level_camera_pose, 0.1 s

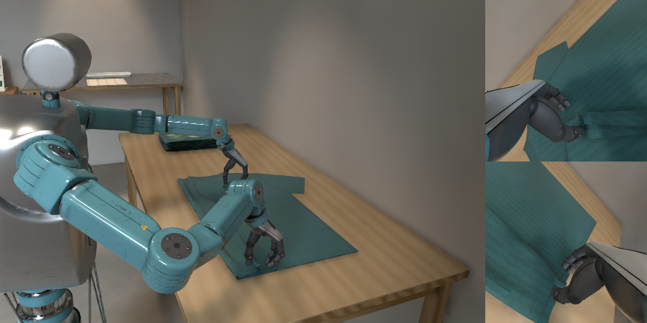R 62 620 883, -24 97 -10, 89 26 36, 44, tips 15 17 125, 21 76 125, 4 76 125. L -21 618 1396, -24 97 -10, -90 -26 -36, 44, tips 15 -18 125, 21 -76 126, 4 -76 125. Base. Camera 649, 1 36 93, 100 -3 0
R515655471476597490589526536044t500500500i500500500m500500500 L495654599476597490410474464044t500500500i500500500m500500500 B500500500

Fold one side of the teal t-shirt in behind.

R516655471477597490590526536044 L495654599476597490410474464043
